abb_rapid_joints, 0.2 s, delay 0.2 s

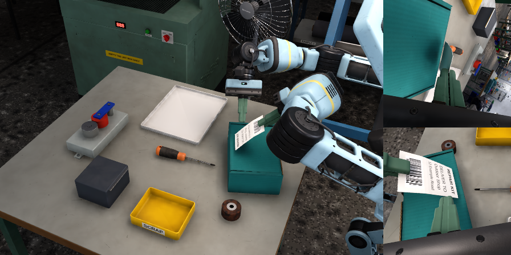R joints 122 8 -72 55 -60 84 -66, 587 62 149, -29 66 -70, 92 40 0, 0. L joints 150 19 -99 121 68 -105 30, 510 96 182, 70 31 -64, 59 26 77, 0. Torso joints 300. Base. Camera 265 1040 948, 35 -69 -64, -89 -46 1
T_ROB_R: MoveAbsJ [121.7,7.6,-71.9,54.8,-60.3,84.3,-65.5], vmax, fine, tool0;
T_ROB_R: g_MoveTo 0.0;
T_ROB_L: MoveAbsJ [149.6,19.3,-99.3,120.8,68.5,-104.7,30.0], vmax, fine, tool0;
T_ROB_L: g_MoveTo 0.0;
Set_torso [299.8];
Set_base [0.0,0.0,0.0];

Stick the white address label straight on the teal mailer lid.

T_ROB_R: MoveAbsJ [120.0,5.8,-72.9,56.3,-61.6,81.1,-64.2], vmax, fine, tool0;
T_ROB_R: g_MoveTo 0.4;
T_ROB_L: MoveAbsJ [147.5,15.4,-105.4,123.8,66.0,-102.8,39.0], vmax, fine, tool0;
Set_base [0.0,-0.2,0.0];
